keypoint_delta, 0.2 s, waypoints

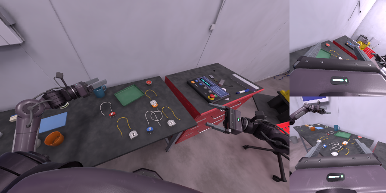R 335 428 268, -89 7 45, 44 -12 89, 110. L -247 334 424, 69 7 72, 69 -37 -63, 110. Camera 640, 0 74 68, 100 0 0

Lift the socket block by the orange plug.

R500500500 L500500500
